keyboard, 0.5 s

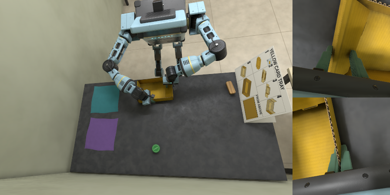R -202 1218 446, 40 91 2, 3 1 -100, 2. L -66 1185 547, -13 99 -1, -99 -13 -3, 38. Base. Camera 2036, -20 91 36, 98 21 0

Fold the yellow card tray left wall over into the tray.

R> x2 L> d1 f17 l7 x7
